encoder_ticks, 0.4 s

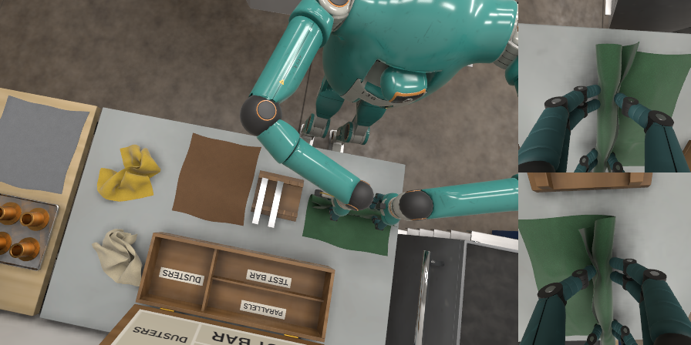R joints 98 43 -89 95 92 -73 -108, 473 -72 880, 2 1 -100, -100 0 -2, 19, tips 0 -21 146, 12 15 146, -12 15 147. L joints 101 43 -93 95 -87 71 73, 472 67 879, 3 0 -100, 100 0 3, 19, tips 0 22 146, 12 -14 147, -12 -13 146. Torso joints 470. Base. Camera 577 -295 1804, -16 -3 -99, -20 98 0
3160,2542,1038,3126,3090,1215,814,19,0,-21,146,12,15,146,-12,15,147,3192,2532,995,3130,1053,2853,2877,19,0,22,146,12,-14,147,-12,-13,146,470,0,0,2048

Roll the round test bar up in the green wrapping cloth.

3138,2477,1067,2933,3230,1112,657,3,0,-12,144,12,10,145,-12,10,145,3166,2470,1027,2933,1203,2959,2706,4,0,15,144,12,-8,145,-12,-10,145,469,0,0,2048
